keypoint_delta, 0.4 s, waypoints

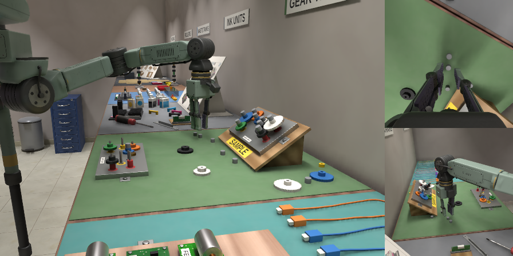R 27 231 1030, 0 100 0, 80 0 60, 24. Base. Camera 1102, 0 23 97, 100 0 0

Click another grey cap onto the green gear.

R499527499505499504497499498
